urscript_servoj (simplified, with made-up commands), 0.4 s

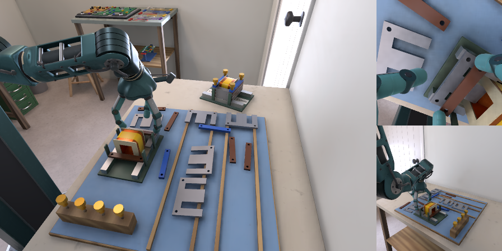R joints -17 6 93 37 -89 108, 402 159 62, 0 -3 -100, 3 -100 3, 75, tips 0 -25 147, 48 28 153, -49 29 152. Torso joints 787. Base. Camera 665 -288 455, -21 74 -64, 97 25 -3
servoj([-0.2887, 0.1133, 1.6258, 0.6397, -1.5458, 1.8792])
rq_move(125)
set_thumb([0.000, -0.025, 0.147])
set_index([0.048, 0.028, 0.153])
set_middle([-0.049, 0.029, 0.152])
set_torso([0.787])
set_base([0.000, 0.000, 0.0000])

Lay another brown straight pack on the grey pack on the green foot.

servoj([-0.2581, 0.0982, 1.6331, 0.6614, -1.5234, 1.8946])
rq_move(152)
set_thumb([0.000, -0.024, 0.147])
set_index([0.015, 0.009, 0.145])
set_middle([-0.017, 0.010, 0.145])
